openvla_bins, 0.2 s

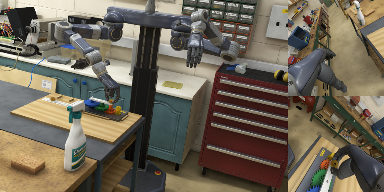R -173 20 1726, -12 94 33, 91 24 -35, 20, tips 15 29 124, 24 65 125, 7 65 125, -10 42 57, -22 42 51. L 223 -167 1604, -11 93 34, 16 -32 93, 96, tips 15 12 123, 21 -106 124, 4 -106 125, -13 -107 122, -28 -104 102. Base. Camera 724, 11 -93 -34

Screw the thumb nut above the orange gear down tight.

128 128 128 124 168 142 15 127 127 129 128 128 128 128 128 128 128 129 127 128 128 128 128 128 128 128 128 128 255 128 128 128 128 128 128 128 128 128 128 128 128 128 128 128 128 128 128
